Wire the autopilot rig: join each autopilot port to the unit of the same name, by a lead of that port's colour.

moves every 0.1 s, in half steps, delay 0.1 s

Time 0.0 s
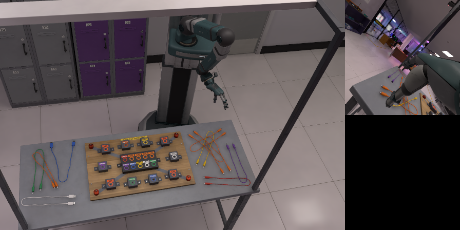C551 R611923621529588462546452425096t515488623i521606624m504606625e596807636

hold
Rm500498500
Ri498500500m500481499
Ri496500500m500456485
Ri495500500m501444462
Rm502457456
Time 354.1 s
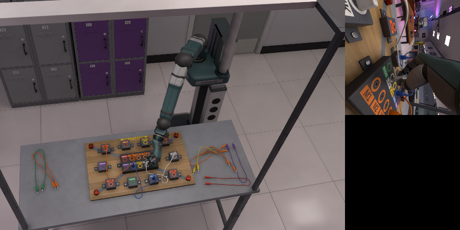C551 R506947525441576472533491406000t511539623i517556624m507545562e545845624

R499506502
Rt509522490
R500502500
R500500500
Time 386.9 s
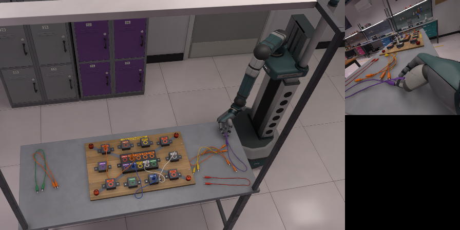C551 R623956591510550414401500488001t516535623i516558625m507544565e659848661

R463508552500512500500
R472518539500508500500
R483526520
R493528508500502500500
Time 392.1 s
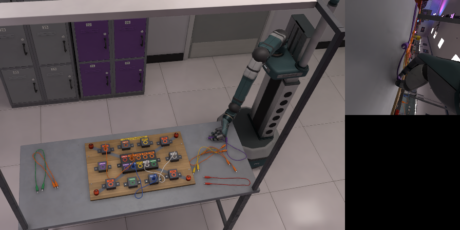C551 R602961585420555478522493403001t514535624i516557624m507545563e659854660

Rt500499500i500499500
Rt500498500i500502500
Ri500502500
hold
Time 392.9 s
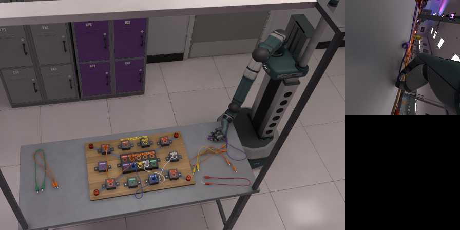C551 R602961585420555478522493403004t512532624i516558624m507545563e659854660

Rt502500500
Ri499502501
hold
Rt503505501i500501502m499499511
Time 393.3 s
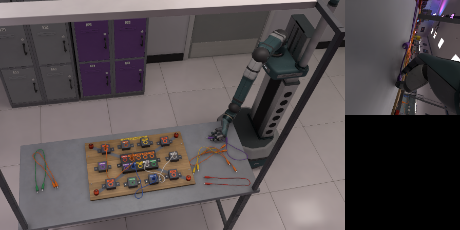C551 R602961585420555478522493403005t512532624i516559624m507545563e659854660

R500504500i500500501
Ri500498501
Rt503503499i500499500
Rt503507497i501495498m500500499
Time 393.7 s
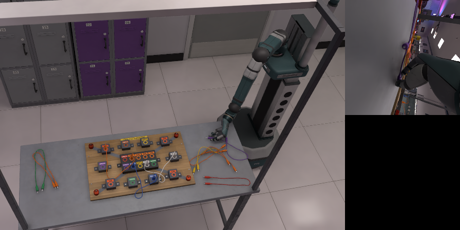C551 R602961585420555478522493403002t512534625i516559626m506543574e659854660

Rt503512496i501491497m500500497
Rt503513496i502489496
Rm500500497
Rm500500497
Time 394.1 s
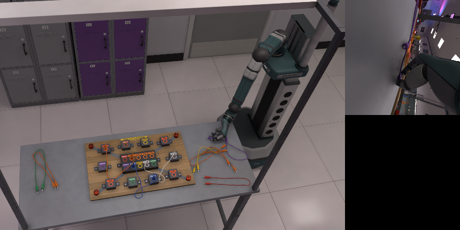C551 R602961585420555478522493403000t513536624i516559625m506544572e659854660

Rm500500497
Rm500500497
R502494501500500500500
R502472501500498504500t503512496i502488496m500500497
R503444502499494513500t502510497i501490497m500500497
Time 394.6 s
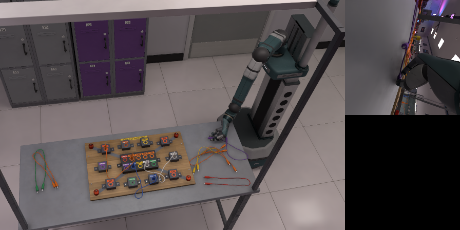C551 R602961585420555478522493403000t513536624i516558625m506544568e659854660

R508424502498492524500t502506498i501494498m500500497
R510416503497488533500t501505499i501495499m500501498
R511414502497488537500t501506498i501494498
R511410502495490536500t501508498i501493498
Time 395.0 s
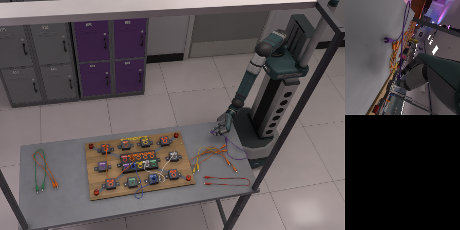C551 R604944585412539471530497405001t514535624i516558625m506545564e662844661

R512406503492492537500t501509497i501492497m500500499
R512402503490494536500t501508498i501493498
R512402503489496535500t501509497i501492497
R511406502486496536500t501511497i501491497m500500499
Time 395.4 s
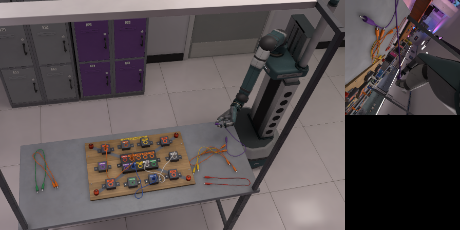C551 R607923585407513465536500407001t513535624i516558625m506545563e665835664

R509414501485498538500t502512496i502490496
R505424499487500539500t502513496i502489496
R503430499488502537500
R503436499488502537500
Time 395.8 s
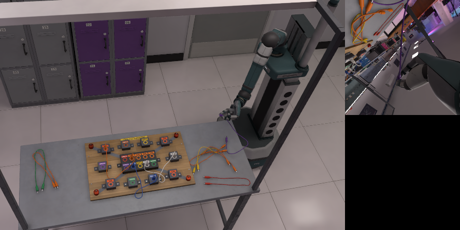C551 R608904585408485464537501407000t513536624i516557625m506545563e667830666

R503440499488504537500t502509498i501493498
R501442498488506537500t502507498i501494498
R499440497486508536500t501505499i500496499m500500501
R499436497488510537500
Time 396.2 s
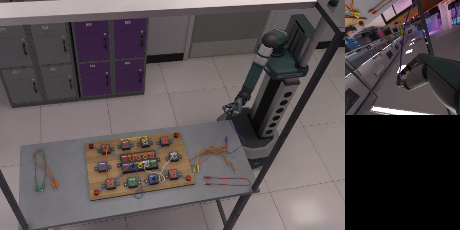C551 R609890585414458469533502406001t513536624i516558625m506545563e668830665

R499434497488512537500m500500502
R499432497490512536500
R499428497491514534500
R497422498491516534500
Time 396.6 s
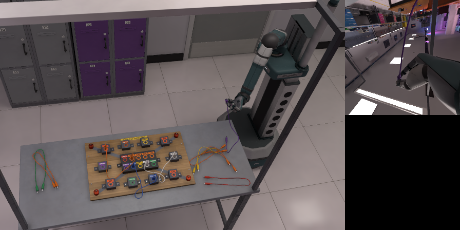C551 R609875584426435480525502403001t513535625i516558625m506545564e667831665

R497414498491518534500
R495406497493518531500
R497400498496516527500
R498396499495514520500
